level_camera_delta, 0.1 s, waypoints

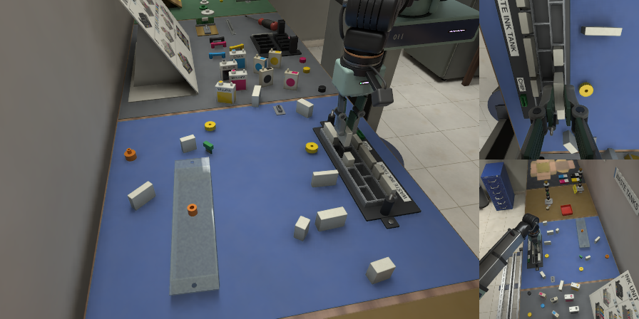R 202 394 538, 0 100 0, -98 0 -17, 11. Base. Camera 480, -2 66 75, 100 2 0

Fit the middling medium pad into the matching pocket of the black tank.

R500512500500499500497 B499500500
